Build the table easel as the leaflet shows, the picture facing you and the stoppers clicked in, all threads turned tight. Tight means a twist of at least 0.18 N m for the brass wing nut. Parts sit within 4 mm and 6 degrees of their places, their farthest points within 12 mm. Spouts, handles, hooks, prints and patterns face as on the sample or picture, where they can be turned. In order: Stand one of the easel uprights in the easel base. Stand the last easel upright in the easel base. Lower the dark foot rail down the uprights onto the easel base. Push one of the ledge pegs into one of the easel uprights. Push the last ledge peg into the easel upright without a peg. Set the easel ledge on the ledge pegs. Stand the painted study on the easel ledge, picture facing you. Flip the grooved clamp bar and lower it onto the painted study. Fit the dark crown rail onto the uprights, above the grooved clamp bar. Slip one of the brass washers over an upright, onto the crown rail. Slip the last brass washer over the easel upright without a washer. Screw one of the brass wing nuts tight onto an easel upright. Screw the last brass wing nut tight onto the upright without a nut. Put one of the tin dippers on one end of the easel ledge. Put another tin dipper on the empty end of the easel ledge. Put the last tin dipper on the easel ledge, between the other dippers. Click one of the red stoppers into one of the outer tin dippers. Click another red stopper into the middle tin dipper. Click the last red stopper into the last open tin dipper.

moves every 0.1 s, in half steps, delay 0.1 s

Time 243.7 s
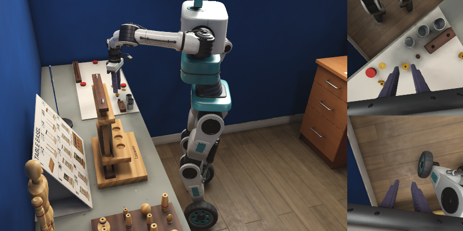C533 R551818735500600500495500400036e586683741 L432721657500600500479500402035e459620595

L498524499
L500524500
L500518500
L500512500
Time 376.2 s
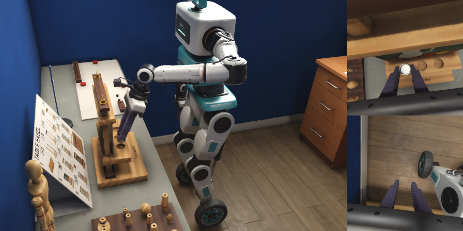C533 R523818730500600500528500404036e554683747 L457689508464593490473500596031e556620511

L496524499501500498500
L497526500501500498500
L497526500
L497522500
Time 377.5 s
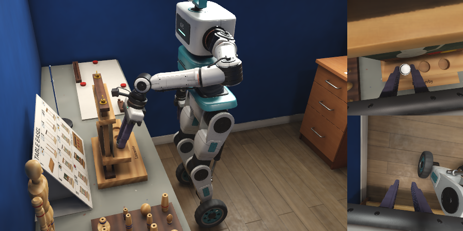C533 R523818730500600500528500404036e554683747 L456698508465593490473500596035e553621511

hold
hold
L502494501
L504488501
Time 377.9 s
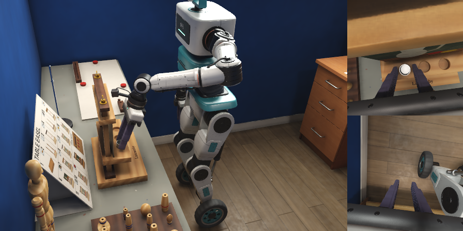C533 R523818730500600500528500404036e554683747 L456698508466593490473500596043e553621511

L505478506
L508468516
L508466533500496500500
L506472556500492500500
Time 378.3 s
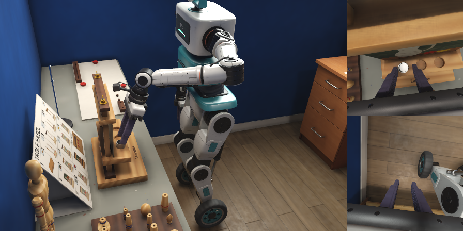C533 R523818730500600500528500404036e554683747 L457693511466593490472500596043e555620511

L500482577500490500500
L497492592500490500500e470482503
L496500599500490500500e455478507
L497500602500488500500
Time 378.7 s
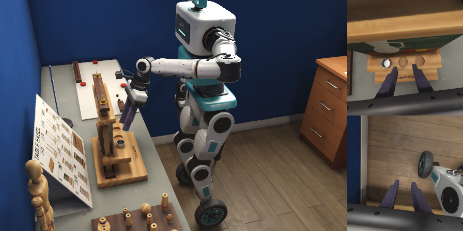C533 R523818730500600500528500404036e554683747 L457689529466593487465500594043e551618512

L497502602500488500500
L495500601500488500500
L497500602501488498500
L497500602503488500500e417474535
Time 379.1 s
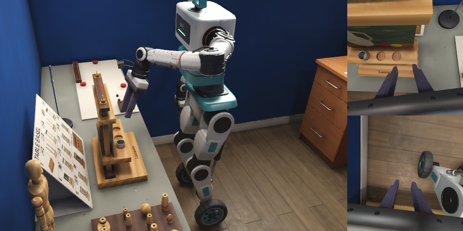C533 R523818730500600500528500404036e554683747 L456689551467593483456501590043e537614515

L497502602502488501500
L495500601500488500500
L495500601500488500500
L495500601502488501500
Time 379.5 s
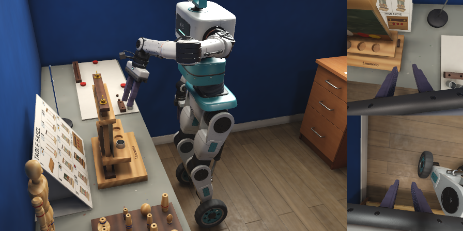C533 R523818730500600500528500404036e554683747 L455690574469593480448501586043e518609524

L497504602502488501500
L496510599502488501500
L496520596502488501500e431504583
L497532592501488498500e436512590
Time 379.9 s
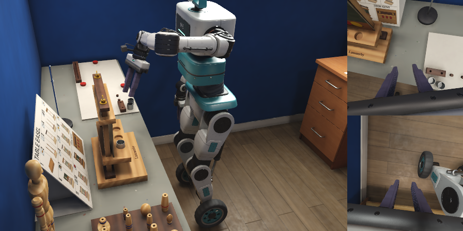C533 R523818730500600500528500404036e554683747 L454691596470593477440501580043e499608540

L498542588500488500500
L497552585502488501500
L497556585502490501500
L497554585502490501500
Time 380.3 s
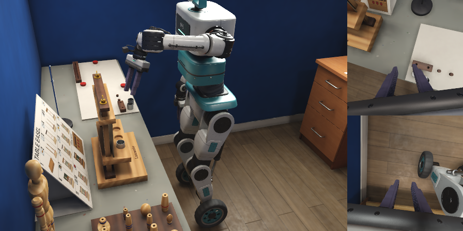C533 R523818730500600500528500404036e554683747 L453701616473593474433501574043e486613561

L498550580502490501500
L498546570502490501500
L498536556502492501500
L498522536
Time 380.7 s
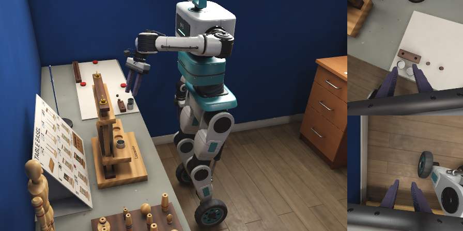C533 R523818730500600500528500404036e554683747 L453712633475593472427501568043e480623580

L499512519500498500500
hold
hold
hold
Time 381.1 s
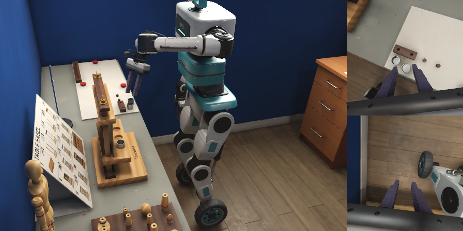C533 R523818730500600500528500404036e554683747 L453715636476593472426501567043e479626586

hold
L500504500
L500512500
L500522500
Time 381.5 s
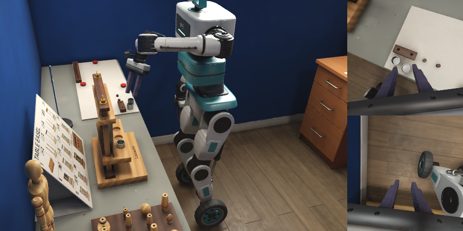C533 R523818730500600500528500404036e554683747 L453715636475593472426501567043e479626586

L498528499502500501500
L497532498
L498532499
L498524499
